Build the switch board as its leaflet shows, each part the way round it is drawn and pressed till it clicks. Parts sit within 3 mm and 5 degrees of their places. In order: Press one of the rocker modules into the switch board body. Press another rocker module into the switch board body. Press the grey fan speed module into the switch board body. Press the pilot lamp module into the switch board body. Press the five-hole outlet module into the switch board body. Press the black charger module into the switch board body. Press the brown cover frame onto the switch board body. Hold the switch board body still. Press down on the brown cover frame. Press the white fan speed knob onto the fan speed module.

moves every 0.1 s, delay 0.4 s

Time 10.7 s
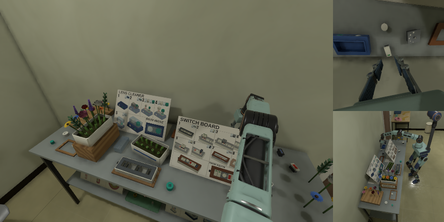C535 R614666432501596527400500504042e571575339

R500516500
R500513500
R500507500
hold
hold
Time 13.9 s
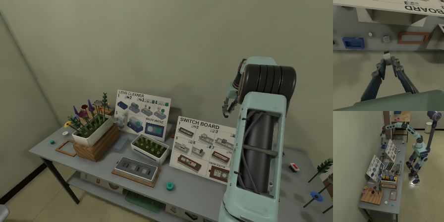C535 R585617423501596528400501503021e550532323

R450490484499503500500
R450494483499504501500
R449498483499504501500
R449501483499503500500
R449505484499503500500
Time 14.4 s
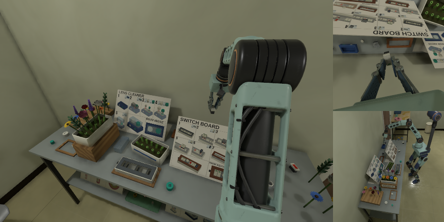C535 R560604415502596528400500506021e537519311

R449508483500504501500
R450511483500504501500
R451513484499503501500
R451516485499503501500
R451519485500504500500
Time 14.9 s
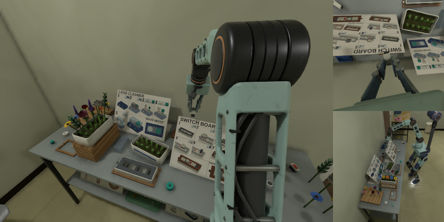C535 R532604406504596527401501513021e526513301

R452520484500504500500
R453522485500503501500
R455524486500503501500
R455526486500503501500
R455527487500504500500
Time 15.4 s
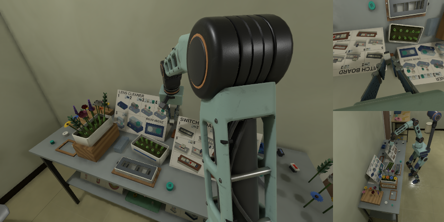C535 R505612397506596527402500520021e517512297

R457528487499504500500
R457530488500503501500
R457532488500503501500
R459532488500503501500
R459534489
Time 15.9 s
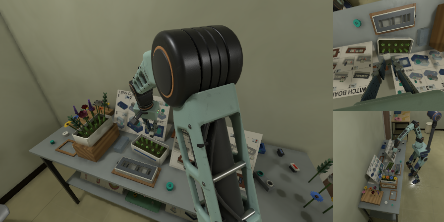C535 R480625389508596527404500527021e506515300

R462535490
R463536490
R466537491
R471534492
R479527495
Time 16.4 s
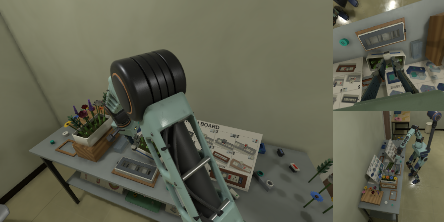C535 R457643383509596526405500533021e490524305

R487518497
R495509499
hold
hold
hold
